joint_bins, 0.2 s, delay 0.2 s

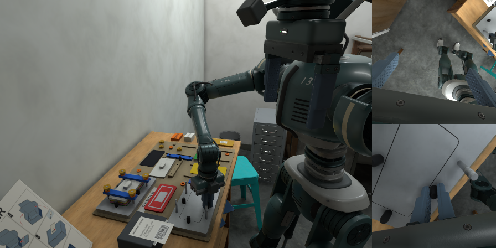R joints 77 22 -113 104 -110 67 -19, 362 -58 39, 0 0 -100, -96 -29 0, 12. L joints 152 60 -111 104 -52 115 -133, 331 301 525, 0 0 -100, 0 -100 0, 110. Torso joints 491. Base. Camera 549 627 649, -16 -91 -39, -98 18 -3

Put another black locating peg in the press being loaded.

128 128 128 128 128 128 128 63 128 128 128 128 128 128 128 255 128 128 128 128
